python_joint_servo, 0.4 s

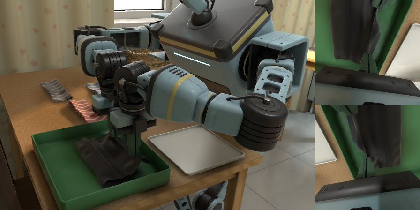R joints 125 11 -89 92 92 -90 -2, 493 15 54, -2 2 -100, 99 -12 -2, 2. L joints 118 33 -80 105 87 -98 -26, 502 134 54, -3 1 -100, -99 12 3, 2. Torso joints 279. Base. Camera 919 730 506, -58 -71 -40, -78 62 5
right.servo_j([2.188, 0.195, -1.559, 1.604, 1.598, -1.571, -0.038])
right.gripper.move(0.002)
left.servo_j([2.058, 0.580, -1.396, 1.826, 1.519, -1.719, -0.457])
left.gripper.move(0.002)
torso.move(0.279)
base.move(0.000, 0.000, 0.000)

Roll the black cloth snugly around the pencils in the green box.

right.servo_j([2.203, 0.188, -1.531, 1.538, 1.634, -1.601, -0.094])
right.gripper.move(0.000)
left.servo_j([2.089, 0.547, -1.378, 1.743, 1.555, -1.758, -0.501])
left.gripper.move(0.000)
